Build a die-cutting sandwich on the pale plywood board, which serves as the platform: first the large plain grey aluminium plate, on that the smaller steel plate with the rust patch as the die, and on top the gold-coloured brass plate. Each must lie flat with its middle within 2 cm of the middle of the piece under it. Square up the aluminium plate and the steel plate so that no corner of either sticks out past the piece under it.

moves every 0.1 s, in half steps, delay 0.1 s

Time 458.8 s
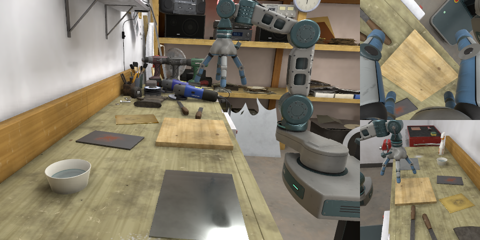C517 R541536512500600500497500400160t500407658i593500658m500593658r407500658e609491496

hold
Rt500508504i496500502m500496502r504500502
Rt500540511i480500508m500480508r520500508
Rt500574508i455500511m500455511r545500511
Rt500598489i443500509m500443509r557500509
Rt500586474i448500503m500448503r552500503
Rt500551477i468500499m500468499r532500499
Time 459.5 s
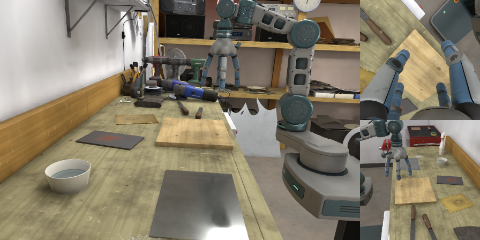C517 R541536512500600500497500400038t500492663i549500669m500549669r451500669e608491496

Ri490500499m500490499r510500499
R500500500t500506495i498500499m500496499r502500499
Rt500500499i495500494m500486492r505500494
Rt500490506i491500478m500484478r509500478
Rt500484508i491500462m500489461r509500462
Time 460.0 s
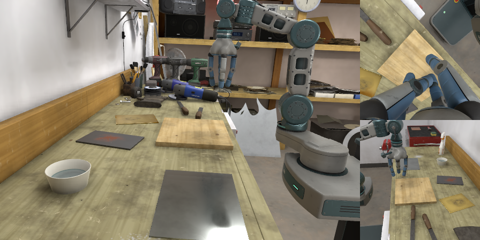C517 R541536512500600500497500400000t500521648i526500665m500530667r474500665e608491496

Rt500480509i496500465m500490463r504500465
Ri502500475m500493469r498500475
Rt500490504i502500491m500497483r498500491
Ri503500497m500502494r497500497
Ri501500497m500501497r499500497
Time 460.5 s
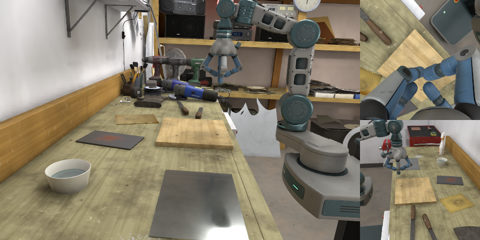C517 R541536512500600500497500400002t500500657i520500628m500521626r480500628e608491496

R479504486500492502500m500500499
R442512463500482502500i500500497r500500497
R418520441500474504500t500501500
R413524434500470504500
R421522431501470506500
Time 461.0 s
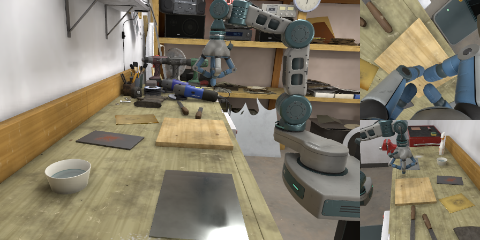C517 R529539504498600500510500401003t500500658i521500625m500522625r479500625e598491494

R423522429501472506500
R427522424501472506500m500499500
R430524420501472506500
R434524416501474506500
R440524413501474506500e452502458
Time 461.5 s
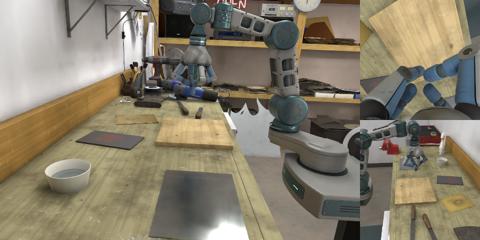C517 R509545484495600500536502407001t500500658i521500624m500521625r479500624e582493488

R445524411501474506500e456502456
R449526408501474506500
R453528410501474506500
R457526406501474506500
R463526403501474506500
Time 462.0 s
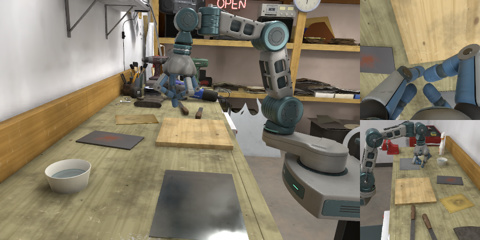C517 R496552461491600499556504418001t500500658i521500624m500521625r479500624e570495476

R467528401501474506500
R471528402499474506500
R475528400498474504500
R481528399500476504500
R484530397501476506500
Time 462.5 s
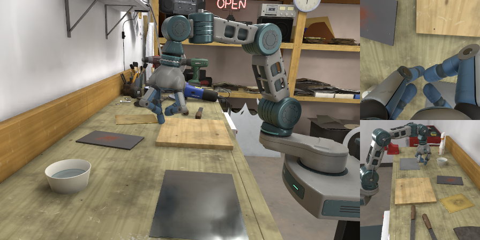C517 R488560435488599496574507433001t500500658i521500624m500521625r479500624e561498464

R488528397501476506500
R493526398499476506500
R498520396499474506500
R502510393501474506500
R506512395501476506500
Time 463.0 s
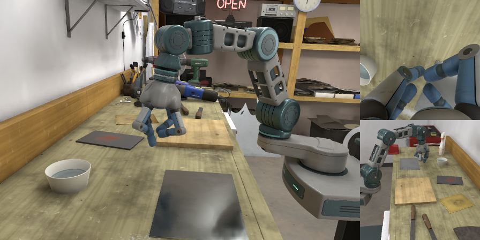C517 R485566407484599493587511452001t500500658i521500624m500521625r479500624e556502449

R511526399501476506500
R515540404498476504500
R518550408498478504500
R514540432498484504500
R507520469
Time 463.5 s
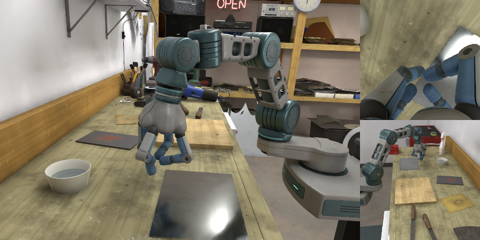C517 R489575381482598490595514471001t500500658i521500624m500521625r479500624e554506435

R502502496
hold
hold
R500514500
R502528502
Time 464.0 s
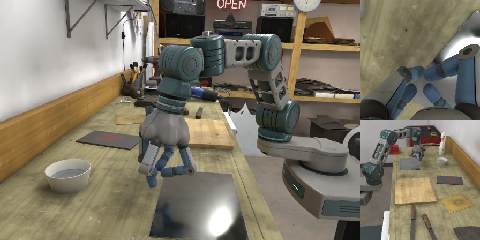C517 R489577380482598489595515472001t500500658i521500624m500521625r479500624e554506435

R504534502
R506530501
R510518499502498498500
R514506499
R524506498502498496500t500499500e507504505
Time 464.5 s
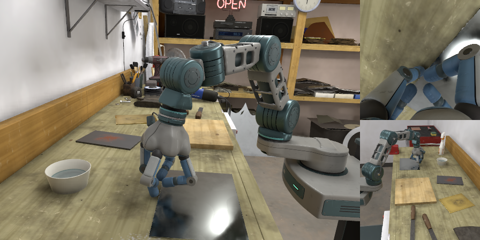C517 R490582380482598490595515473001t500500658i521500624m500521625r479500624e554507435

R532506499504496496500
R548506498505494493500
R562506494505492491500t500502499
R570506494505492489500
R570506494505492489500
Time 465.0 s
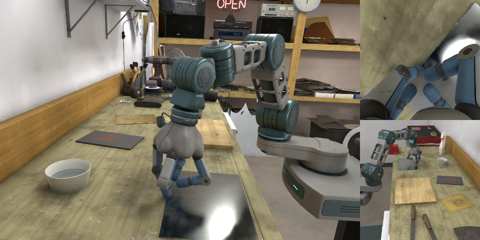C517 R501582379486599492597512477003t500498658i521500624m500521625r479500624e559505437

R570506494507490489500t500503499
R570506494507490491500
R564506494505492491500t500503499
R552506497505494491500
R532506499
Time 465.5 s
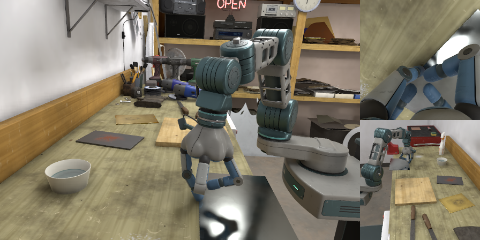C517 R518582377493600495599506484001t500501658i521500624m500521625r479500624e564502437

R514506499502498498500
Rt500500499
hold
hold
R512484499500506500500
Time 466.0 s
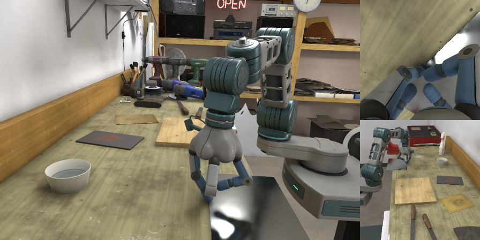C517 R520582377494600496599505485001t500501657i521500624m500521625r479500624e565502437

R524464500498512502500
R544462498497522508500t500501500
R562476498497530510500t500499501
R574484495497534512500
R576486497497536512500
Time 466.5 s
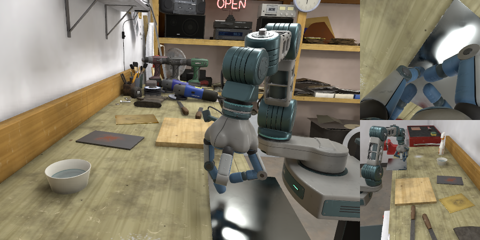C517 R530576377488599495594510468001t500501657i521500624m500521625r479500624e574497442

R574486497497536512500
R574488495497534510500
R576488495499534510500
R576488497499534512500
R574488495497534512500
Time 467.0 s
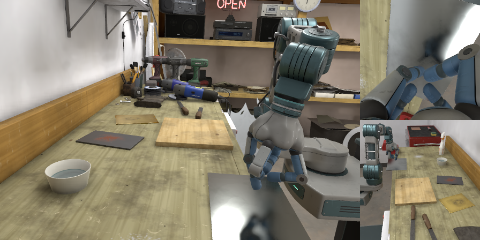C517 R550572376476597498577518439001t500500657i521500624m500521625r479500624e583494443

R570490495497532510500
R544494498501522506500
R518498498
hold
R498500500
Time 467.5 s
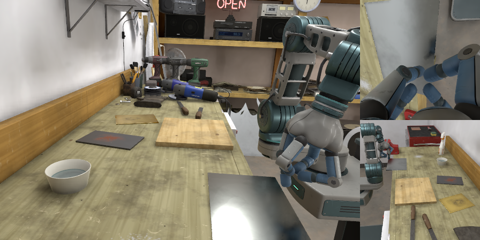C517 R561571375469595502563522426001t500500657i521500624m500521625r479500624e586494440

hold
Rt500495502i502500504m500502504r498500504
Rt500472509i515500521m500515521r485500521
Rt500446510i543500534m500543534r457500534
Rt500420500i560500530m500560529r440500530
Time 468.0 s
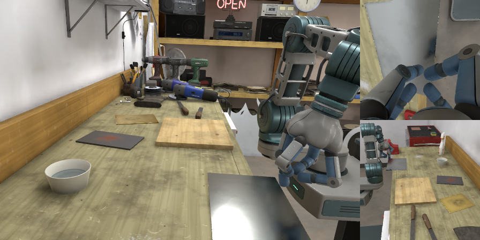C517 R561571375469595502563522426023t500485663i527500636m500527636r473500636e586494440

Ri555500515m500555515r445500515
Rt500460490
Rt500482493i520500497m500520497r480500497
Rm500510498
hold
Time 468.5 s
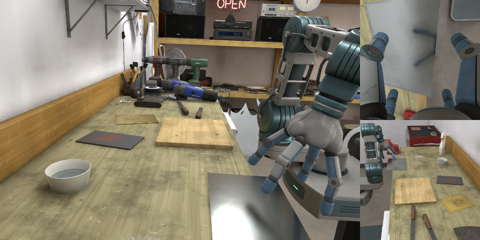C517 R561571375469595502563522426160t500409658i589500658m500589658r411500658e586494440

Rt500495498i495500501m500496501r493500498
Ri481500506m500481506r495500498
Ri481500506m500481506
Ri481500504m500481504
Ri480500503m500480503
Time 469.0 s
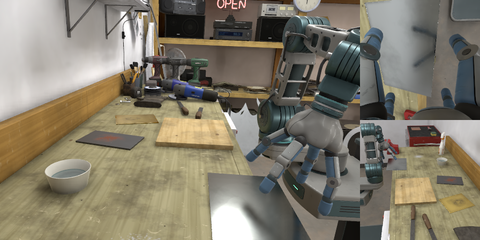C517 R561571375469595502563522426155t500403656i577500663m500577663r403500656e586494440

Ri480500502m500480502
Ri480500501m500480501
Ri480500500m500480500
Ri480500499m500480499
Ri481500498m500481498
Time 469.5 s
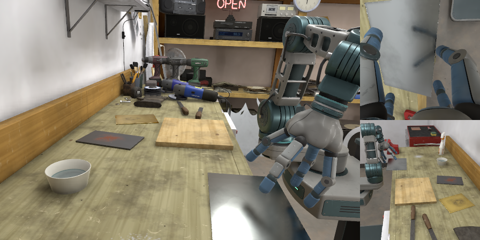C517 R561571375469595502563522426127t500403656i549500665m500549665r403500656e586494440

Ri481500497m500481497
Ri481500495m500481495
Ri482500495m500482495
R504502500498500502500i486500496m500486496
R520514498499500516500i492500497m500491497
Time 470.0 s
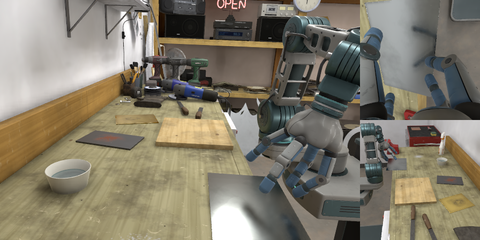C517 R561571375469595502563522426100t500403656i522500660m500522660r403500656e586494440

R536528499503500530500e533512469
R546538498503500536500m500498499
R542542500503502536500
R526550500502500526500
R512556499501500514500
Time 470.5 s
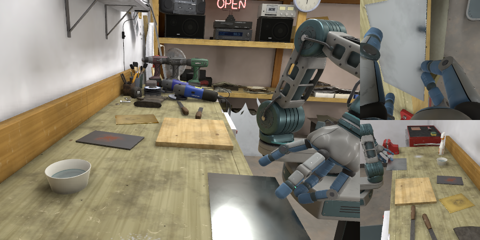C517 R569579375446584503555538426094t500403656i516500657m500516658r403500656e596497430

R494554503
R484546503
R474530502
R466514501
R464506503
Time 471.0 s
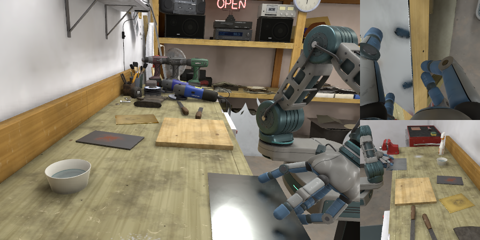C517 R566590375443582504553541426094t500403656i516500657m500516658r403500656e596500428

R466502503
R472500503
R476498500
R486492499
R496484500
